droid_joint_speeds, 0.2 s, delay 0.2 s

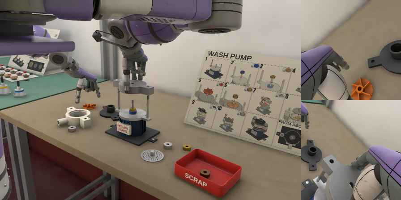R joints 98 30 -100 111 47 -65 72, 469 3 176, 0 0 -100, 94 35 0, 79, tips 15 0 125, 23 95 127, 6 93 125, -10 42 56. L joints 88 56 -109 85 53 -29 48, 538 302 45, 0 0 -100, -99 13 0, 62, tips 15 4 125, 15 -102 125, 6 -44 74, -10 -40 66. Torso joints 521. Base. Camera -167 -525 416, 77 55 -33, 59 -81 3

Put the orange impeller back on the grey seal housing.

[-0.04, 0.00, -0.01, -0.01, -0.04, 0.02, 0.01, 0.34, 0.000, 0.000, 0.000, 0.000, 0.000, 0.000, 0.000, 0.000, 0.000, 0.000, 0.000, 0.000, -0.04, -0.04, -0.02, -0.09, 0.05, 0.08, -0.08, 0.65, 0.003, -0.037, -0.054, 0.003, 0.037, -0.054, 0.000, 0.000, 0.000, 0.000, 0.000, 0.000, 0.000, 0.000, 0.000, 0.00]
